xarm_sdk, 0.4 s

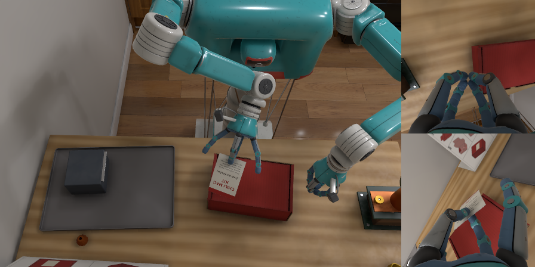R 498 -85 1022, 75 -30 -59, -55 21 -81, 0, tips 0 -4 123, 76 0 121, 0 5 122, -75 0 122. L 549 146 969, 11 -20 -97, 53 -82 23, 7, tips 0 10 123, 10 0 123, 0 -10 124, -10 0 123. Base. Camera 944 -151 1899, -51 -2 -86, -3 100 0
right.set_servo_cartesian([498.3, -84.6, 1022.2, -126.3, -0.1, -111.4])
right.set_gripper_position(0)
right.move_thumb(0.0, -4.0, 122.5)
right.move_index(75.9, 0.0, 121.4)
right.move_middle(0.0, 4.7, 122.5)
right.move_ring(-75.2, 0.0, 121.8)
left.set_servo_cartesian([549.0, 145.6, 969.0, 166.8, 0.7, 32.5])
left.set_gripper_position(47)
left.move_thumb(0.0, 10.1, 123.5)
left.move_index(10.0, 0.0, 123.2)
left.move_middle(0.0, -10.3, 123.5)
left.move_ring(-9.6, 0.0, 123.1)
base.move(0.0, 0.0, 0.0)

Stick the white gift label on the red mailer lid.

right.set_servo_cartesian([501.9, -12.0, 996.3, -127.8, 0.3, -97.5])
right.move_thumb(0.0, 7.4, 115.4)
right.move_index(75.5, 0.0, 121.5)
right.move_middle(0.0, -7.8, 115.0)
right.move_ring(-75.0, 0.0, 121.9)
left.set_servo_cartesian([549.0, 145.6, 969.3, 166.8, 0.7, 32.5])
left.set_gripper_position(43)
left.move_thumb(0.0, 9.9, 123.4)
left.move_index(10.1, 0.0, 123.6)
left.move_middle(0.0, -9.9, 123.4)
left.move_ring(-10.2, 0.0, 123.3)
base.move(0.2, 0.0, 0.0)
